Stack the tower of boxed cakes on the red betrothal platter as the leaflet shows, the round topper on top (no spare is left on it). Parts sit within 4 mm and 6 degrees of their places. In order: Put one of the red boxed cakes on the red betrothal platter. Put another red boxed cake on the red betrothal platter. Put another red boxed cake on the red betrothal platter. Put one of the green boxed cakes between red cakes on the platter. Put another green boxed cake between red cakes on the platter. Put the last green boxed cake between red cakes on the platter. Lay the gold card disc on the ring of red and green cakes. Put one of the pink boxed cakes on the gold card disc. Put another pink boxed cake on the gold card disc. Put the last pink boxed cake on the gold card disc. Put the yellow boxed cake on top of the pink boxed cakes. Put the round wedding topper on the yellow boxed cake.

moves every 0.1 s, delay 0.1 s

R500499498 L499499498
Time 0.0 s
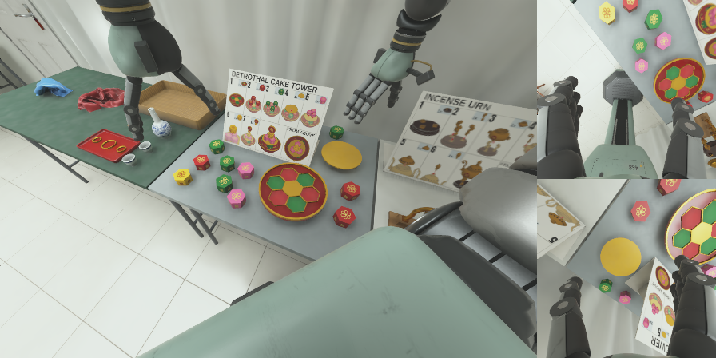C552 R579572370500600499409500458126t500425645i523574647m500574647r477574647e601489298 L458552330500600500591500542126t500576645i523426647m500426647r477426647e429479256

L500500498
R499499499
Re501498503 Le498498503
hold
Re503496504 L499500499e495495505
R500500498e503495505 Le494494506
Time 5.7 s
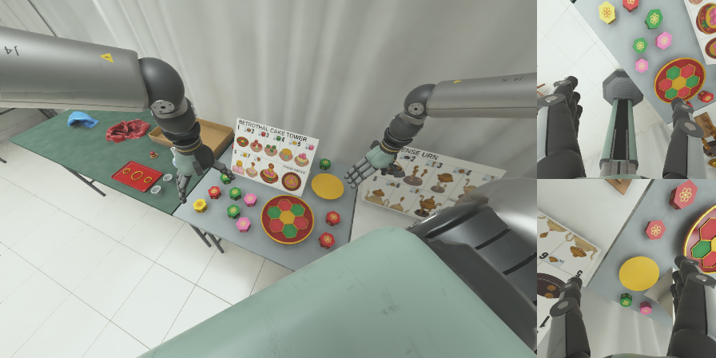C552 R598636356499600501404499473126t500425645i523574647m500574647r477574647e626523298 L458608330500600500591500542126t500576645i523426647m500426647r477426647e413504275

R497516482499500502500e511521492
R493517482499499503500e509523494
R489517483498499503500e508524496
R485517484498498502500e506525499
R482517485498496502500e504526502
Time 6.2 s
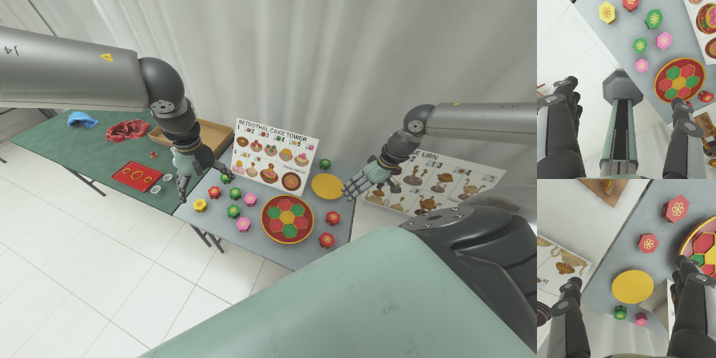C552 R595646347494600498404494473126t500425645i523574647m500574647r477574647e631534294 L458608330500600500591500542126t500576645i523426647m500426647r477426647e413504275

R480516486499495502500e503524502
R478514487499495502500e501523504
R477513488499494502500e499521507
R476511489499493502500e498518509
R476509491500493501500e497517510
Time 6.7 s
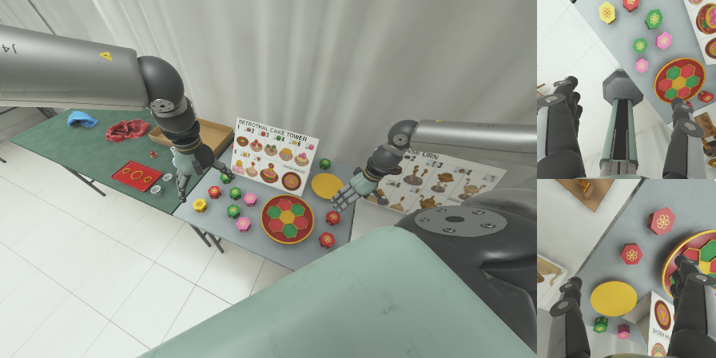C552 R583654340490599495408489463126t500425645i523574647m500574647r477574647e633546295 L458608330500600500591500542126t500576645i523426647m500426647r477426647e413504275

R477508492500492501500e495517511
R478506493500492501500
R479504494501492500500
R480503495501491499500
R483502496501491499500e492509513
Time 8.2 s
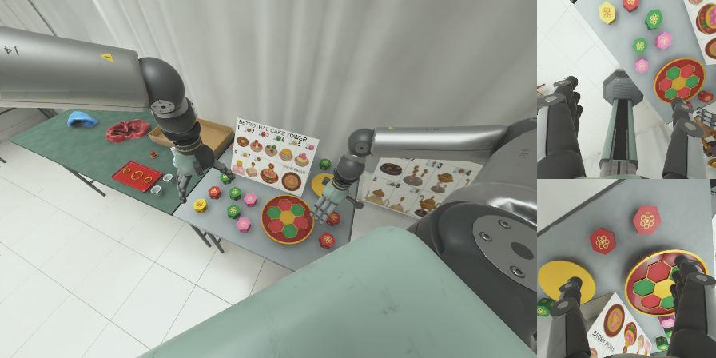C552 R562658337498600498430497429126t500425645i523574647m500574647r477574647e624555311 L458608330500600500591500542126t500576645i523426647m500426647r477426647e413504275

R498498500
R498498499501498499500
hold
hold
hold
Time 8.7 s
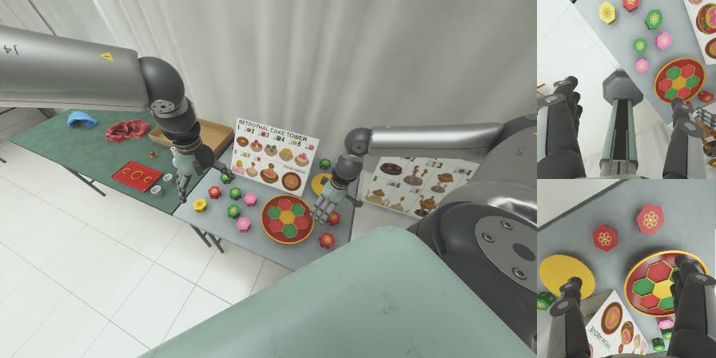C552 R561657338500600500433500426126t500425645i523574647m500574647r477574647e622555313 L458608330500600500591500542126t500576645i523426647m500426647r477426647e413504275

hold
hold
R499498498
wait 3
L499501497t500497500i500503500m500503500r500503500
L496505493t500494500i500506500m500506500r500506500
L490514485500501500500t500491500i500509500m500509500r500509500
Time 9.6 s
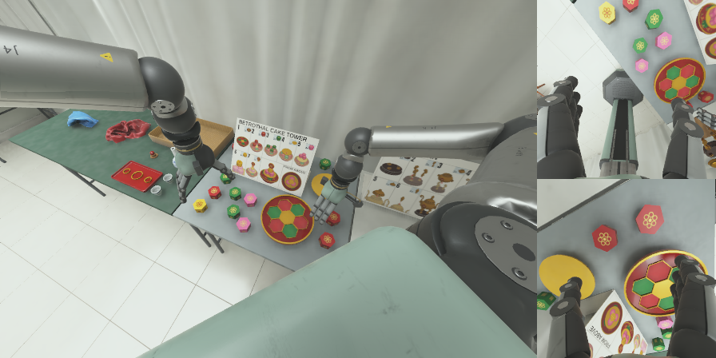C552 R561657338500600500433500426126t500425645i523574647m500574647r477574647e622555313 L458608329500600500591500542126t500575645i523427647m500427647r477427647e413504275

L484522476500502500500t500489500i500510500m500510500r500510500
L479530469500503500500t500490500i500511500m500511500r500511500
L476535465500503500500t500492500i500511500m500511500r500511500
L475537463500503500500t500494500i500511500m500511500r500511500
L475537463500503500500t500494500i500504500m500504500r500504500
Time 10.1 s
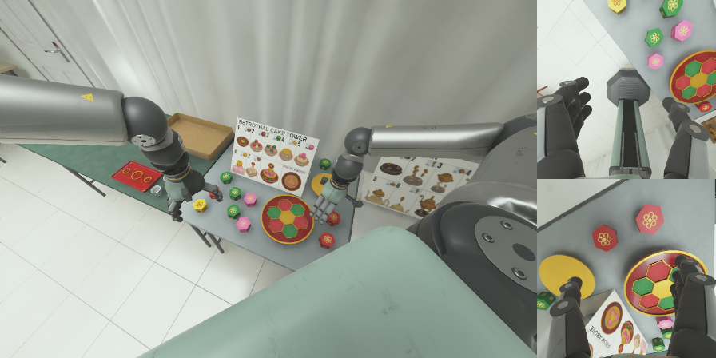C552 R561657338500600500433500426126t500425645i523574647m500574647r477574647e623555313 L448624315500600500593500538099t500561646i523444647m500444647r477444647e399511271

L476537462500503500500t500494500i500504500m500504500r500504500
L475538462500503500500t500494500i500499500m500499500r500499500e467533489
L475537463500503500500t500501500i500503500m500503500r500503500e459550484
L474538462500503500500t500502499i500501500m500501500r500501500e456559476
L474538462500503500500t500499500i500502500m500502500r500502500e463553472
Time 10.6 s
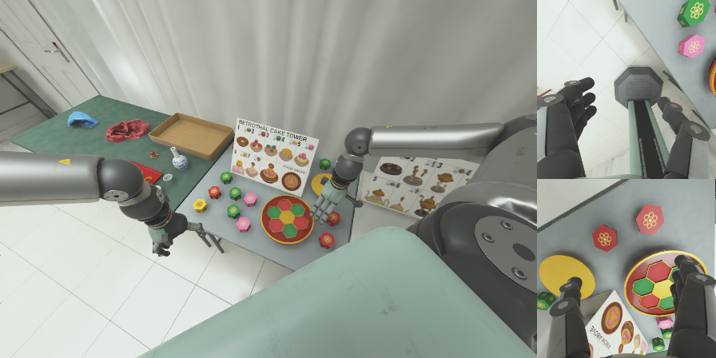C552 R561657338500600500433500426126t500425645i523574647m500574647r477574647e622555313 L435642298500600500594500533090t500555646i523448647m500448647r477448647e384526266

L475537463501503500500t500499500i500500499m500500499r500500499e470546468
L476537463500503501500t500494500i500502500m500502500r500502500e473543464
Re498499503 L476537463500503501500t500498500i500501500m500501500r500501500e477541460
L475537463500503500500e480540453
L475536464500503500500t500496500i500503500m500503500r500503500e483533452
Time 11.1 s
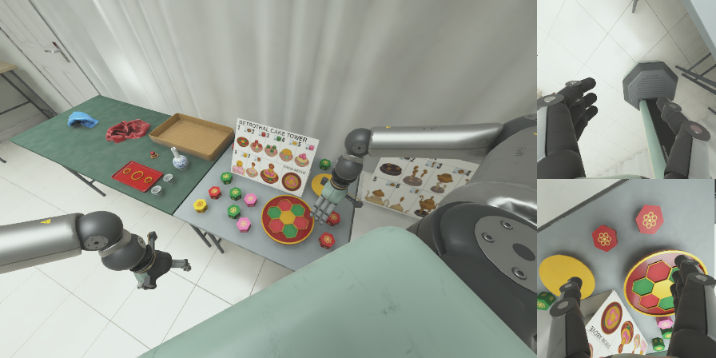C552 R562657338500600500433500426126t500425645i523574647m500574647r477574647e623555313 L422664278500600500596500528086t500553645i523450647m500450647r477450647e368552247

L478532469t500499500i500500499m500500499r500500499e489527457
L482526474501502500500t500498500i500501500m500501500r500501500e494519464
L489516483i500499500m500499500r500499500e497510477
L495507491e499504489
L499502497e501502498
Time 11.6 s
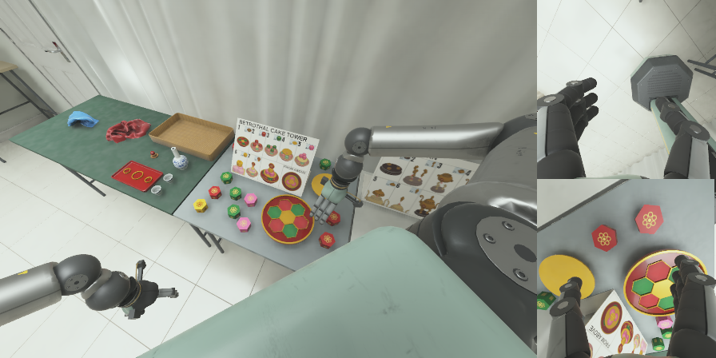C552 R562657338500600500433500426126t500425645i523574647m500574647r477574647e623554313 L411679264500600500597500524083t500552645i523451646m500451646r477451646e362564226

hold
hold
hold
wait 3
L500499498
hold
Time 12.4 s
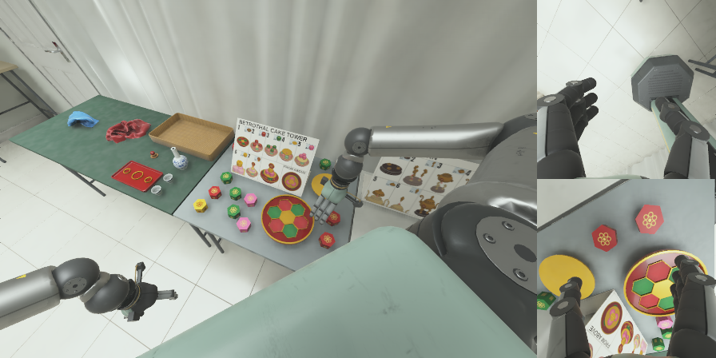C552 R562657338500600500433500426126t500425645i523574647m500574647r477574647e623554313 L411680263500600500597500524083t500552645i523451646m500451646r477451646e362565225

hold
hold
B501501498
B505503490
R500499499 B510507479
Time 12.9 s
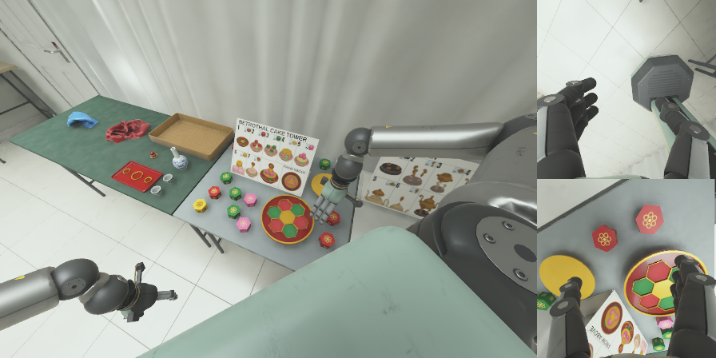C552 R561657338500600500433500426126t500425645i523574647m500574647r477574647e622555314 L411680263500600500597500524083t500552645i523451646m500451646r477451646e362565224

B516511468
B521514459
B527516449
B530518441
B534521434
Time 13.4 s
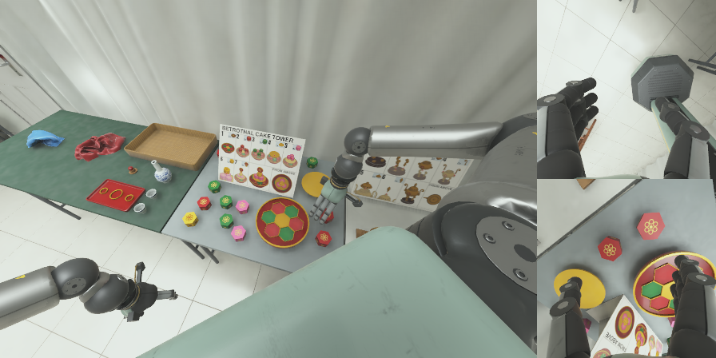C552 R561657339500600500433500426126t500425645i523574647m500574647r477574647e622555316 L411680264500600501597500524083t500552645i523451646m500451646r477451646e363565221

L501499499 B536522429
B538523425
B540524422
B541524422
B541524422
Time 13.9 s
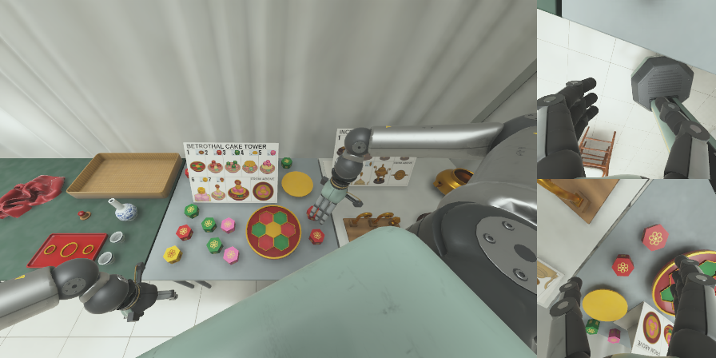C552 R562657338500600500433500426126t500425645i523574647m500574647r477574647e622555316 L411680263500600500597500524083t500552645i523451646m500451646r477451646e364565220

B539523423
B537522427
B534520433
B531519439
B527517446
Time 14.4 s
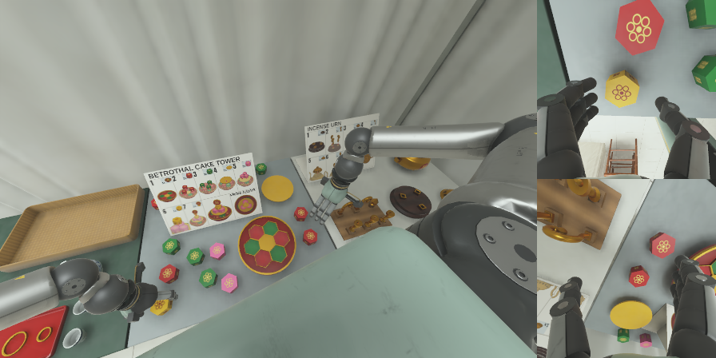C552 R562657338500600500433500426126t500425645i523574647m500574647r477574647e623554314 L411680263500600500597500524083t500552645i523451646m500451646r477451646e364565220

B523515455
B518511465
B512508476
B506504486
hold
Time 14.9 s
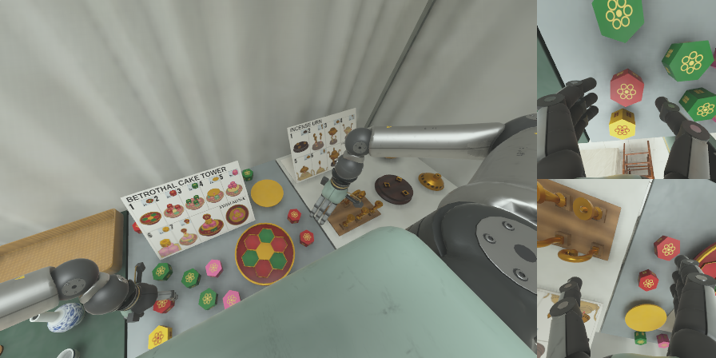C552 R562657337500600500433500426126t500425645i523574647m500574647r477574647e624554313 L411680263500600500597500524083t500552645i523451646m500451646r477451646e363565223

hold
hold
hold
hold
R497499500500498500500t500503500i500497500m500497500r500497500
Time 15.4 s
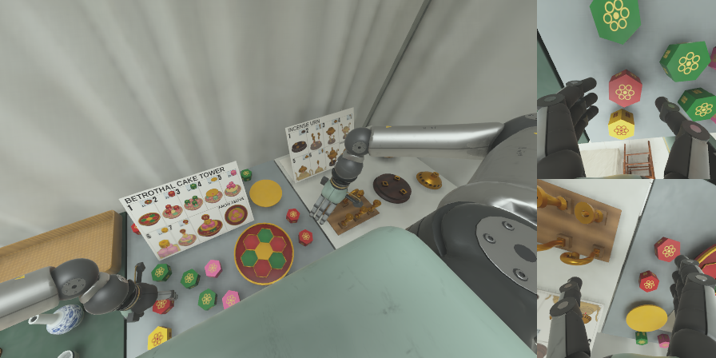C552 R561657338500600500433500426126t500425645i523574647m500574647r477574647e623554313 L411680263500600500597500524083t500552645i523451646m500451646r477451646e362565225

R492500500500493500500t500506500i500494500m500494500r500494500
R481504503500484500500t500509500i500491500m500491500r500491500
R469510506500474500500t500511500i500490500m500490500r500490500
R458518509500465500500t500510500i500489500m500489500r500489500
R453526510500461500500t500508500i500489500m500489500r500489500
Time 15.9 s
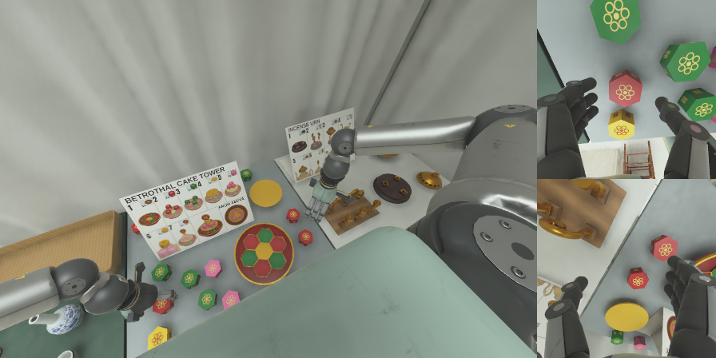C552 R551660340500600500458500409110t500435646i523563647m500563647r477563647e616555321 L411680263500600500597500524083t500552645i523451646m500451646r477451646e362565225

R456531508500464500500t500506499i500489499m500489499r500489499e451511535
R464532506501470500500t500506499i500496499m500496499r500496499
R478528504501481500500t500506500i500496500m500496500r500496500
R490524501501490500500t500502500i500499500m500499500r500499500
R498515500i500495500m500495500r500495500
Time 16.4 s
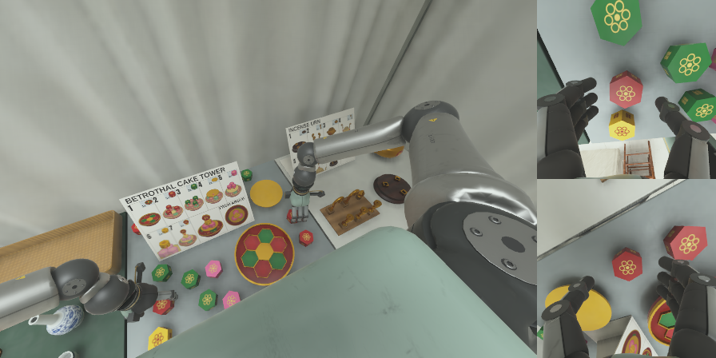C552 R533677344501600500510499400090t500444645i523552646m500552646r477552646e594562337 L411680263500600500597500524083t500552645i523451646m500451646r477451646e362565224

R500507499t500499499i500499500m500499500r500499500
R501502499t500503499
Rt500502500i500500501m500500501r500500501
Rt500506500i500498500m500498500r500498500
Rt500503500i500499500m500499500r500499500
Rt500504500i500499500m500499500r500499500
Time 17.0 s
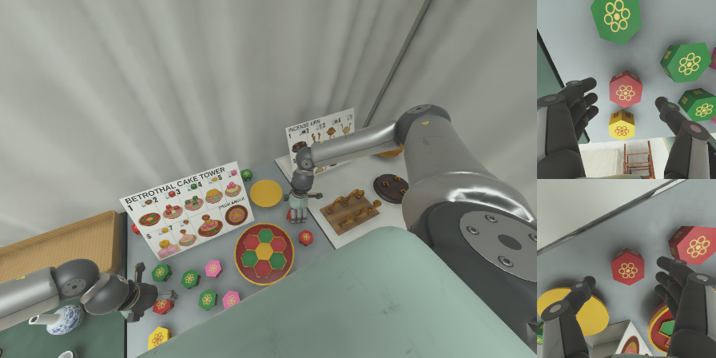C552 R533680345500600500511500401086t500446645i523550647m500550647r477550647e592564337 L411680263500600500597500524083t500552645i523451646m500451646r477451646e362565225

Rt500501500i500501500m500501500r500501500
R501499500
Ri500501500m500501500r500501500
hold
R501499499
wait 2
R500500498500499500500t500504500i500497500m500497500r500497500
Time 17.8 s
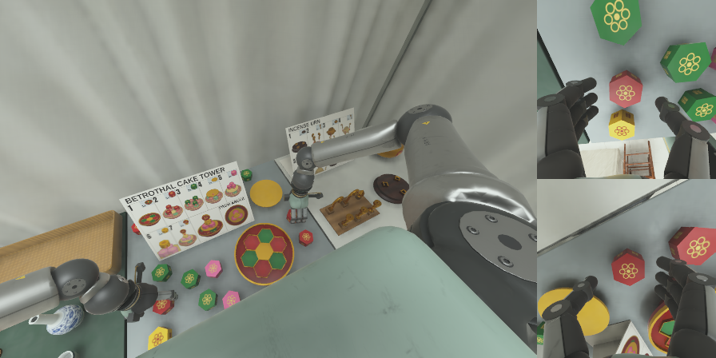C552 R533680345500600500511500401083t500448645i523549647m500549647r477549647e592564337 L411680263500600500597500524083t500552645i523451646m500451646r477451646e362565225

R500500497t500508500i500493500m500493500r500493500
R501504497t500511500i500490500m500490500r500490500
R501508497500499501500t500510500i500489500m500489500r500489500
R500512498i500488500m500488500r500488500
R501514499500500500500t500506500i500490500m500490500r500490500
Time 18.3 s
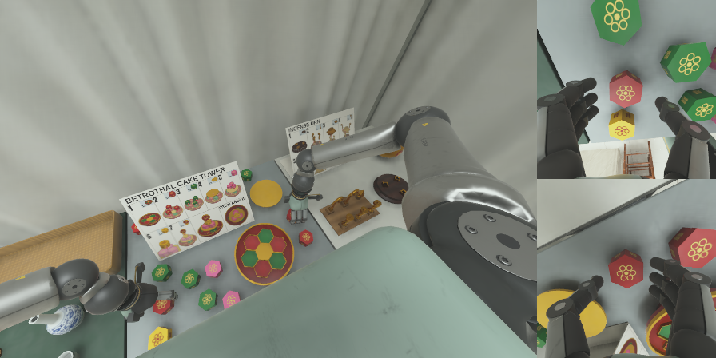C552 R533683344500600500513500401063t500458645i523539647m500539647r477539647e592565337 L411680263500600500597500524083t500552645i523451646m500451646r477451646e362565225

R500515499i500495500m500495500r500495500
R500514499t500505500i500496500m500496500r500496500
R500510499t500501500i500499500m500499500r500499500
R501506499t500504500i500498500m500498500r500498500
Rt500507499i500497499m500496499r500497499
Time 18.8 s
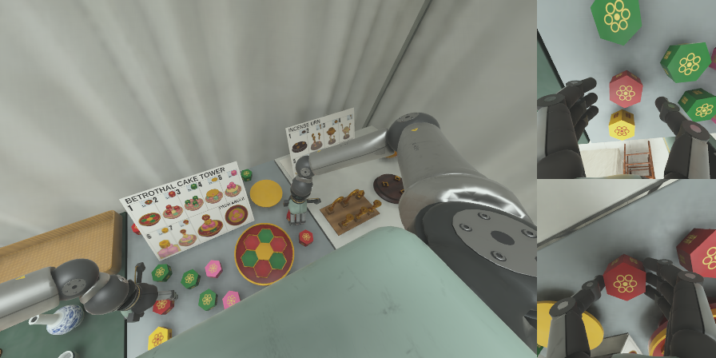C552 R533690344500600500513500401054t500462645i523531647m500533647r477532647e590569337 L411680263500600500597500524083t500552645i523451646m500451646r477451646e362565225

R500501499t500509499i500496499m500494499r500496499
hold
Rt500509498i500497499m500493499r500495499
R501498499i500497500m500492499
R501494499
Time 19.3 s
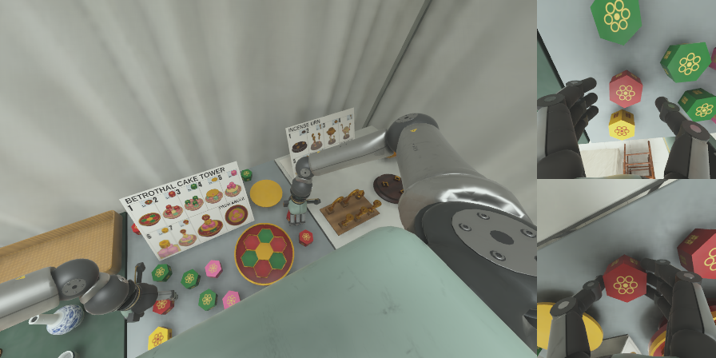C552 R533690344500600500513500401051t500464645i523527646m500533647r477530646e590570337 L411680263500600500597500524083t500552645i523451646m500451646r477451646e362565225

R500485499
R499476498e505486501
R496469492500501500500e503483502
R492467483500503500500
R484473469500505500500
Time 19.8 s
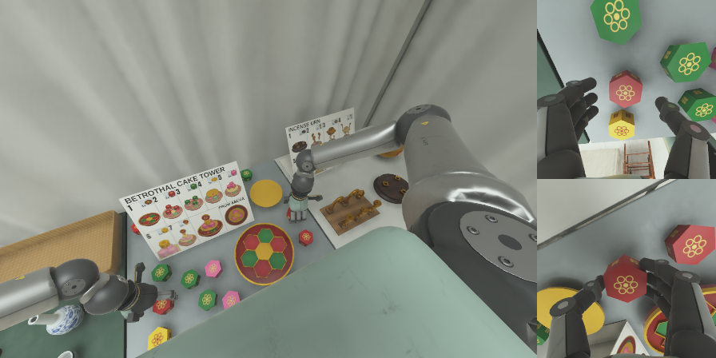C552 R532679341499600500512500401051t500464644i523527646m500533647r477530646e592564337 L411680263500600500597500524083t500552645i523451646m500451646r477451646e362565224

R477481457499507500500
R473490450499509500500
R471496447500509500500
R475499452500508500500e459512511
R479499460499507500500
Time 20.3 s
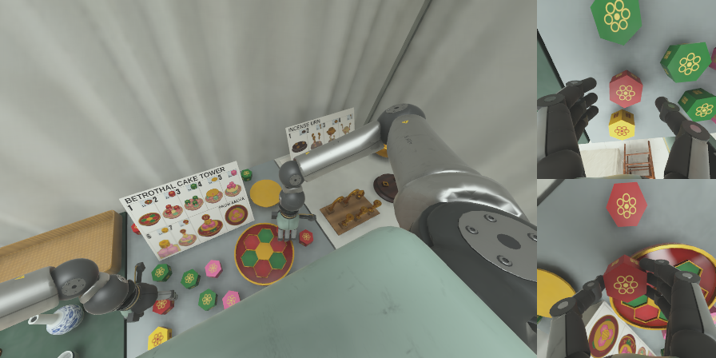C552 R519672317500600500497500400051t500464644i523527646m500533647r477530646e582566341 L411680263500600500597500524083t500552645i523451646m500451646r477451646e362565225

R487499474499504500500
R494500487500502500500
hold
hold
R501499500 L501499499
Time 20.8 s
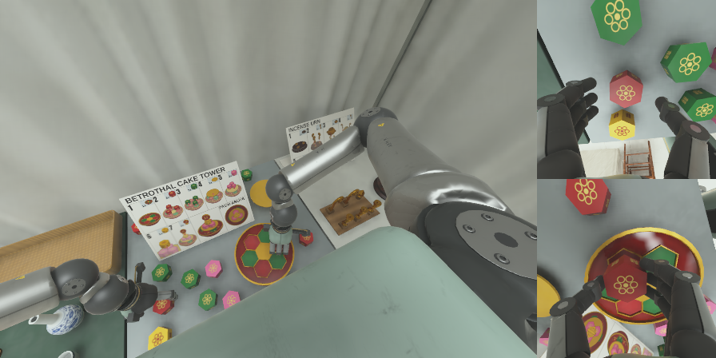C552 R514672308500600500492500400051t500464644i523527646m500533647r477530646e570570344 L411680263500600500597500524083t500552645i523451646m500451646r477451646e362565225

hold
hold
R501502499
R502506500
R502509500499500499500
R501509499
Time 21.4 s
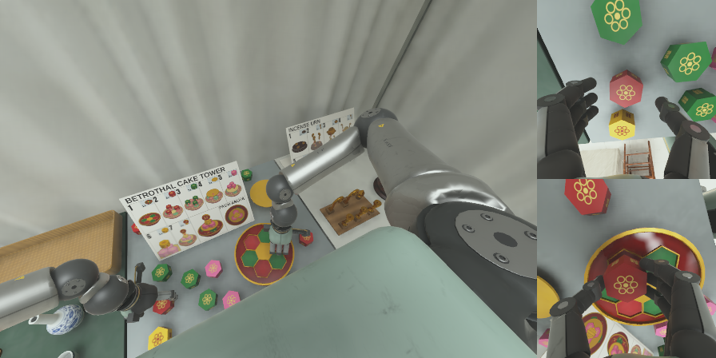C552 R514673308500600500492500400051t500464644i523527646m500533647r477530646e570570344 L411680263500600500597500524083t500552645i523451646m500451646r477451646e362565225

R500508499500499499500
R500505500
R501502500
R501500499
hold
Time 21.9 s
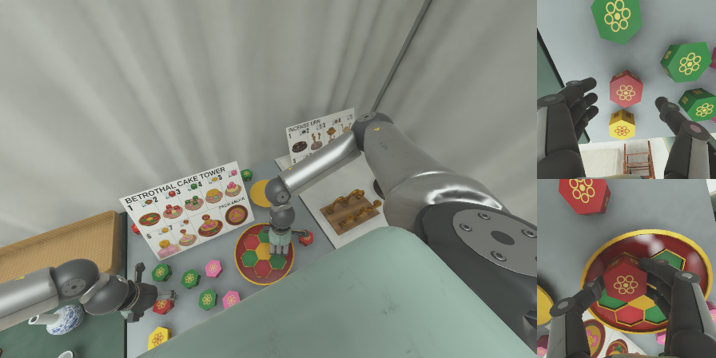C552 R514677308502600499492499400051t500464644i523527646m500533647r477530646e569573343 L411680263500600500597500524083t500552645i523451646m500451646r477451646e362565225

hold
R501500499t500506499m500494499r500497500 L500503499t500498499i500502500m500502500r500502500
Rt500502500i500499500m500498500r500499500 L500508499500499500500t500494499i500506500m500506500r500506500
Rt500499500i500501500m500501500r500501500 L500512498t500491499i500509500m500509500r500509500
R500500499 L500514499t500489500i500511500m500511500r500511500
Rt500499500i500502500m500501500r500501500 L500514499i500512500m500512500r500512500
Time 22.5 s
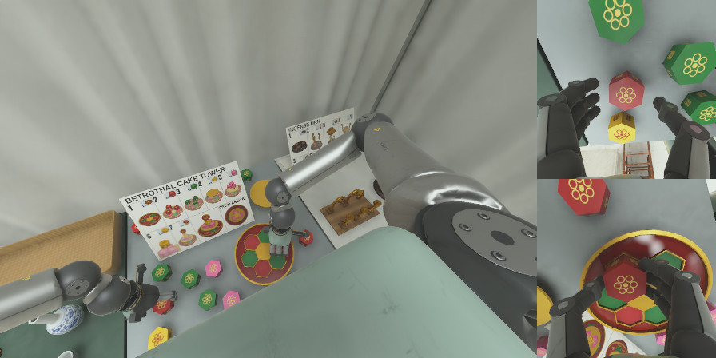C552 R514677308502600499492499400053t500463645i523527646m500534647r477531647e569573343 L411683263500600500597500525074t500547645i523455646m500455646r477455646e362566225

Rt500499500i500502500m500501500r500501500 L500513499t500493500i500511500m500511500r500511500
Rt500497500i500504500m500503500r500504500 L501510500t500493500i500505500m500505500r500505500
R501499500t500493500i500510500m500506500r500510500 L501507500t500496500i500504500m500504500r500504500
R501496500t500490500i500515500m500509500r500512500 Lt500499500i500501500m500501500r500501500
R501491499t500488500i500516500m500511500r500513500 Lt500498500i500502500m500503500r500502500
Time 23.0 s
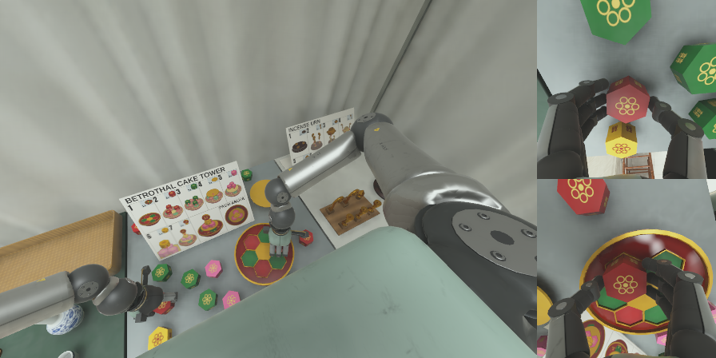C552 R514677308502600499492499400059t500460645i523531646m500537647r477535647e569573343 L411690263500600500597499525053t500538645i523467646m500466646r477467646e363570227

R501484499t500489500i500514500m500511500r500511500 Lt500494499i500503499m500505499r500503499
R501479500t500494500 Lt500492498i500504499r500504499
R502483500t500498500 Lt500492499
R506491501501497499500 Lt500491499i500503500m500507499r500505500
R518496505501491500500 L501496499
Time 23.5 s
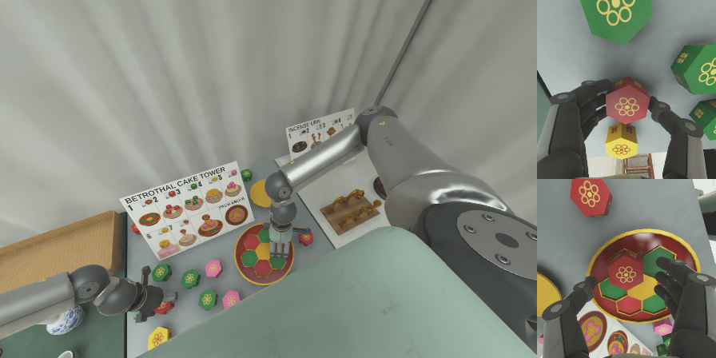C552 R514670308501600499492499400084t500448645i523549646m500550647r477549647e570568344 L411690263500600500597499525052t500536644i523471646m500467646r477468646e364570227

R531498508500485500500e538491493 L501491500i500502500m500508499
R545500512500478500500e553487486 L504481501
R553500515500474501500 L509471504
R551500514500475501500 L520465512500499500500
R543500512500479500500 L532466521500498501500
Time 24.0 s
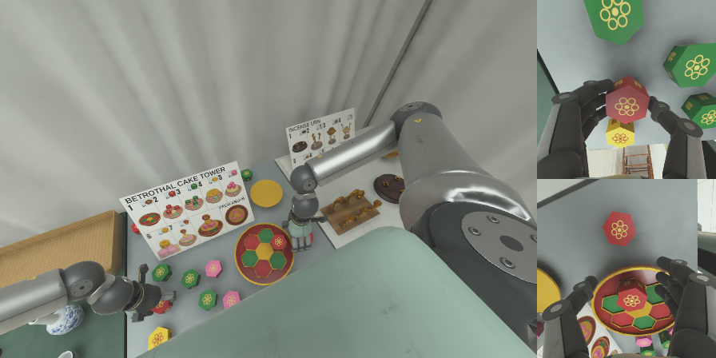C552 R532669314501600500524499403084t500448645i523550646m500550647r477550647e593563337 L412682263501600501597499525051t500536645i523473646m500467646r477469647e363567226

R527500508500486500500 L542477529499497501500e518497561
R513500504500492500500 L548488533499496500500e528502569
R505500502 L551495536500496500500e534506567
L551499534500496500500
L553500534500496500500
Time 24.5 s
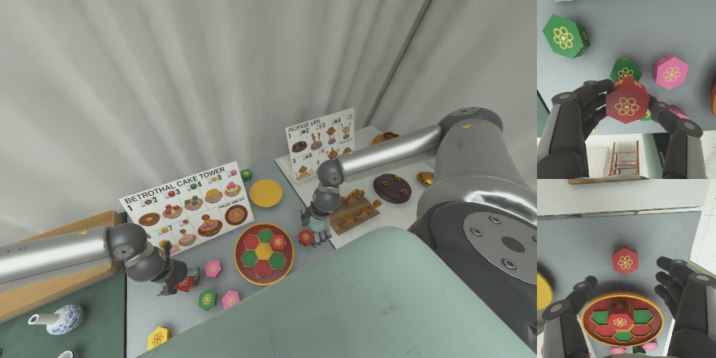C552 R545669317500600499546499411084t500448645i523550646m500550647r477550647e608560327 L435672279500600500595500530051t500536645i523473646m500467646r477469647e373566255

L553499533500496500500
L552499534501497500500
L552499535501497500500e550503539
L552499534501496500500e554492538
L550499533501496500500e553494531
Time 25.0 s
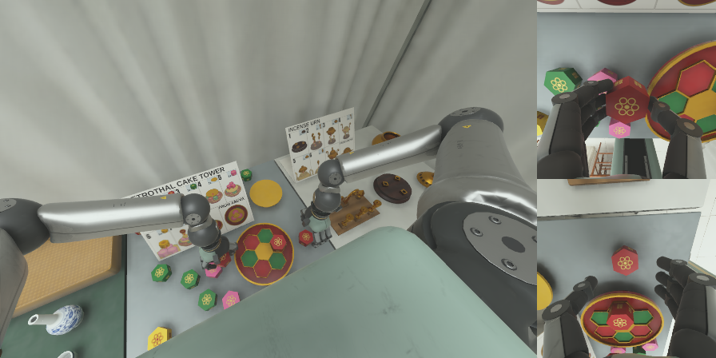C552 R545669317500600500546499411084t500448645i523550646m500550647r477550647e608560327 L464672297500600500593500537051t500536645i523473646m500467646r477469647e399570281

L544499529500497500500e545500521
L536499524500497499500e537502514
L522499515
L511499506
L503499501
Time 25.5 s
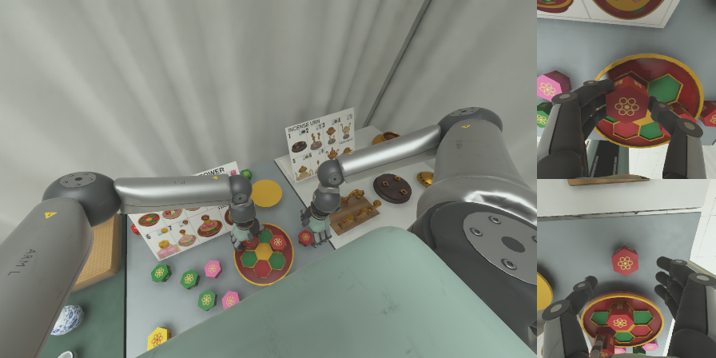C552 R544669317500600500545500411084t500448645i523550646m500550647r477550647e607561327 L485672312500600499591500542051t500536645i523473646m500467646r477469647e421569292

L500499500501500500500
hold
hold
L500499498
L500500497
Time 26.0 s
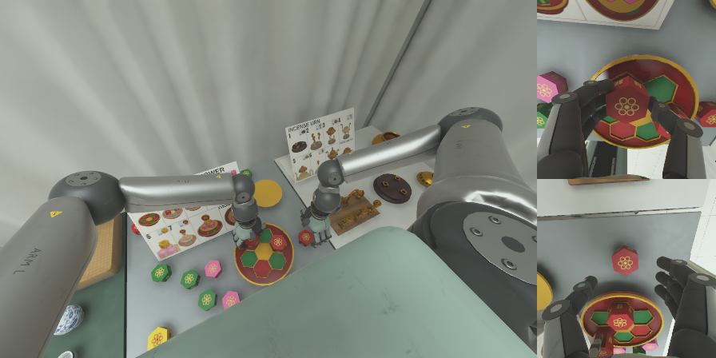C552 R544669317500600500546499411084t500448645i523550646m500550647r477550647e607560327 L487672313500600500591500542051t500536645i523473646m500467646r477469647e423569292

L499502497
L499505497
L499508497
L500509498
L500507499
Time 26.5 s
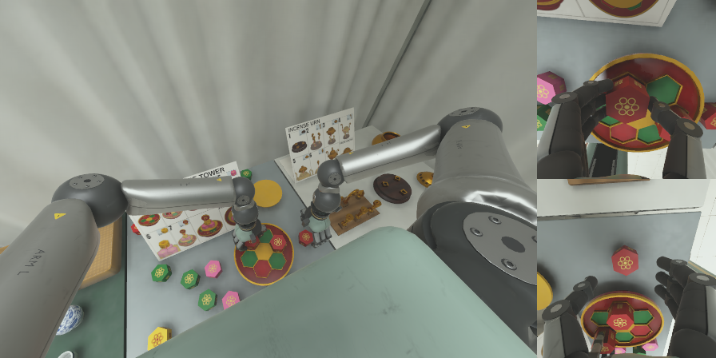C552 R544669317500600500545499411084t500448645i523550646m500550647r477550647e607560327 L486675312500600500591500542051t500536645i523473646m500467646r477469647e423571292

L500504499
hold
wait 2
R499499498
R498500498501499500500
R497505498
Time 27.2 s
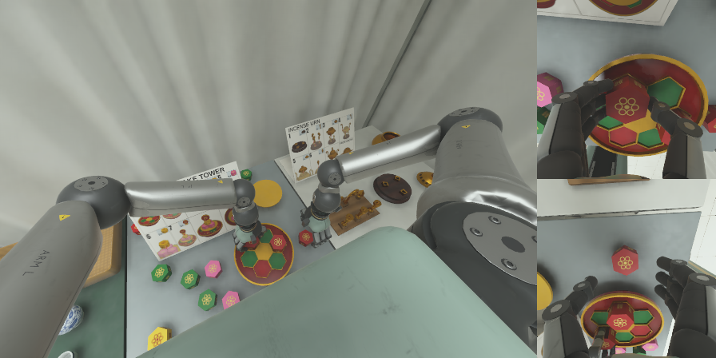C552 R544669317500600500545499411084t500448645i523550646m500550647r477550647e607561327 L487677312500600500591500542051t500536645i523473646m500467646r477469647e423572292

R497511499500499500500
R498518499
R499523499
R500525499
R500525499
